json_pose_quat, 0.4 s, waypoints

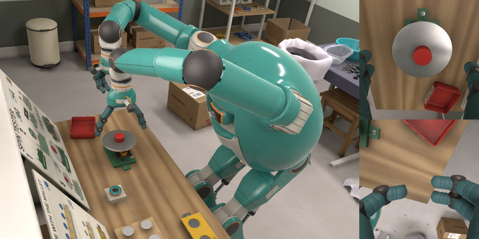R 452 -257 126, 0 0 -100, 39 -92 0, 30, tips 0 -24 129, 12 23 131, -12 23 131. L 479 -73 114, 0 1 -100, 100 -1 0, 126, tips 0 75 145, 12 -74 147, -12 -74 147. Base. Camera 804 803 797, -43 -70 -56, -88 46 10
{"right": {"position": [0.452, -0.257, 0.126], "rotation": [0.001, 0.980, 0.197, 0.002], "gripper": 0.030, "thumb": [0.000, -0.024, 0.129], "index": [0.012, 0.023, 0.131], "middle": [-0.012, 0.023, 0.131]}, "left": {"position": [0.479, -0.073, 0.114], "rotation": [0.002, -0.709, -0.705, -0.002], "gripper": 0.126, "thumb": [0.000, 0.075, 0.145], "index": [0.012, -0.074, 0.147], "middle": [-0.012, -0.074, 0.147]}, "base": [0.000, 0.000, 0.000]}

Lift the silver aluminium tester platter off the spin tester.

{"left": {"position": [0.481, -0.071, 0.106], "rotation": [0.001, -0.708, -0.706, -0.002], "gripper": 0.124, "thumb": [0.000, 0.070, 0.147], "index": [0.012, -0.070, 0.149], "middle": [-0.012, -0.070, 0.149]}}
